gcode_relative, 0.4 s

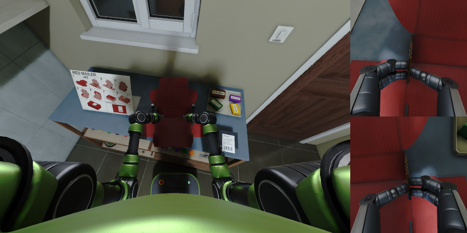R 555 -105 49, 56 0 -83, 0 -100 0, 0, tips 0 -6 128, 12 8 129, -12 8 130. L 554 139 49, 56 -1 -83, 0 -100 1, 0, tips 0 7 128, 12 -8 129, -12 -7 130. Base. Camera 97 1 834, 50 0 -86, 1 -100 0

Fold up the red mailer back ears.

T1 G91 G1 X-20.0 Y-0.5 Z-28.1 A-0.3 B4.7 C-0.1 S0.0
T1 M100 (thumb) 0.0 -0.5 1.4
T1 M100 (middle) 0.0 -1.3 -0.1
T2 G91 G1 X-20.0 Y-1.4 Z-28.0 A0.2 B4.1 C0.3 S0.0
T2 M100 (middle) 0.0 1.2 -0.6
